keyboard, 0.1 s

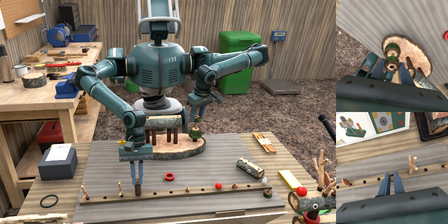R -99 611 681, 5 91 -41, -99 0 -13, 11. L 128 537 999, -11 99 13, -80 -1 -60, 39. Base. Camera 1556, 0 46 89, 100 -1 0

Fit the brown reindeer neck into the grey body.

R> x10 L> f7 x10
